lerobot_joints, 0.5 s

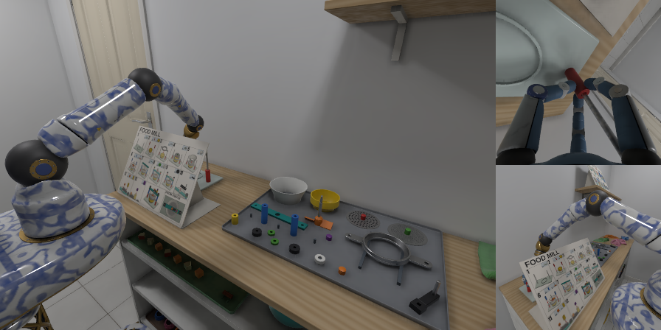R joints 7 56 21 77 20 48 -98, 623 188 65, 1 53 -85, 0 85 53, 16, tips 0 -13 144, 16 10 147, -14 8 146. Torso joints 579. Base. Camera -96 -708 504, 76 52 -38, 57 -83 0
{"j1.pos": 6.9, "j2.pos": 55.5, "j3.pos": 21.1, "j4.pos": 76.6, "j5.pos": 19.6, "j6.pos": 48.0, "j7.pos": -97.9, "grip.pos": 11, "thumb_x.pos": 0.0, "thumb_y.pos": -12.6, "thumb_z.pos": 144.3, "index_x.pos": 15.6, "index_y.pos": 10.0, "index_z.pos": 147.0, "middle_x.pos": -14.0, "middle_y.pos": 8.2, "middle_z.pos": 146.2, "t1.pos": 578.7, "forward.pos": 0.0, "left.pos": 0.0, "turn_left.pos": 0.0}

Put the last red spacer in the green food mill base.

{"j1.pos": 6.9, "j2.pos": 55.6, "j3.pos": 21.2, "j4.pos": 76.4, "j5.pos": 19.7, "j6.pos": 48.0, "j7.pos": -97.9, "grip.pos": 15, "thumb_x.pos": 0.0, "thumb_y.pos": -16.1, "thumb_z.pos": 144.6, "index_x.pos": 18.6, "index_y.pos": 11.8, "index_z.pos": 146.8, "middle_x.pos": -16.5, "middle_y.pos": 9.7, "middle_z.pos": 146.1, "t1.pos": 578.7, "forward.pos": 0.0, "left.pos": 0.0, "turn_left.pos": 0.0}
